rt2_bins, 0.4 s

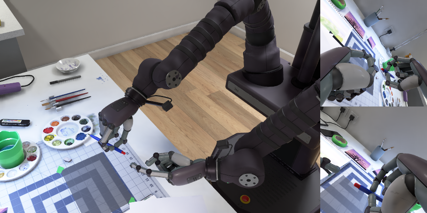R 811 -30 133, 34 7 -94, 92 18 35, 0, tips 15 31 121, 18 49 124, 7 38 65, -9 37 57, -23 35 52. L 716 44 148, 19 -98 0, -94 -19 29, 0, tips 35 -89 106, 29 -118 140, 5 -31 67, -9 -29 61, -21 -30 56. Camera 1013 515 762, -43 -64 -64, -83 55 1

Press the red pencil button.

0 128 128 128 128 128 128 255 128 128 128 128 128 128 128 128 128 128 128 128 128 128 128 126 118 129 130 129 133 255 128 128 128 128 128 128 128 128 128 128 128 128 128 128 128
